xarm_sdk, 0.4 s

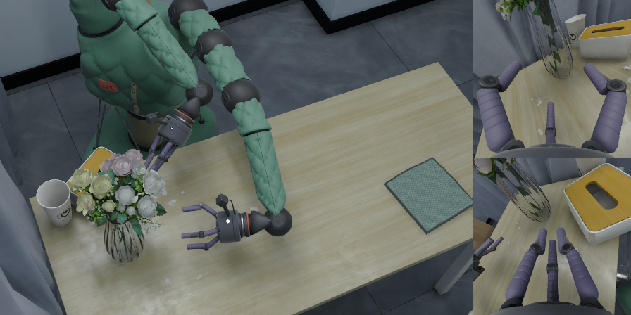R 516 280 130, 87 -21 -44, -20 -98 7, 20. L 658 436 128, 42 -90 -14, -89 -43 16, 102. Camera 1367 752 1681, -53 -15 -84, -35 93 6
right.set_servo_cartesian([515.6, 280.5, 129.8, 170.9, -63.3, -3.4])
right.set_gripper_position(165)
left.set_servo_cartesian([658.3, 435.8, 128.4, 131.6, -77.9, -16.1])
left.set_gripper_position(850)

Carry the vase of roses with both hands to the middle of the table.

right.set_servo_cartesian([515.7, 280.6, 99.2, 170.9, -63.3, -3.4])
left.set_servo_cartesian([658.5, 435.2, 97.8, 131.6, -77.9, -16.2])
